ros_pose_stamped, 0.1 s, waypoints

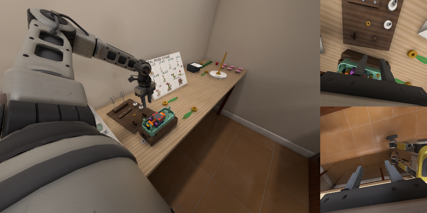R 328 -200 345, 0 0 -100, -100 0 0, 60. L 383 454 145, 0 0 -100, 99 11 0, 34. Base. Head 45 42. Camera 99 60 549, 52 52 -67, 71 -71 0
right_pose: {position: {x: 0.3284, y: -0.2003, z: 0.3453}, orientation: {x: -0.706, y: 0.708, z: 0.000, w: 0.000}}
right_gripper: {position: 0.0601}
left_pose: {position: {x: 0.3833, y: 0.4536, z: 0.1454}, orientation: {x: 0.669, y: 0.743, z: -0.001, w: 0.001}}
left_gripper: {position: 0.0341}
base: {forward: 0.0000, left: 0.0000, turn_left: 0.000}
head: {pan: 0.786, tilt: 0.735}

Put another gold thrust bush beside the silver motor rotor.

right_pose: {position: {x: 0.3277, y: -0.2014, z: 0.3452}, orientation: {x: -0.705, y: 0.709, z: 0.001, w: 0.000}}
left_pose: {position: {x: 0.3534, y: 0.5033, z: 0.1180}, orientation: {x: 0.619, y: 0.786, z: -0.001, w: 0.001}}
base: {forward: -0.0006, left: -0.0001, turn_left: 0.000}
head: {pan: 0.784, tilt: 0.735}
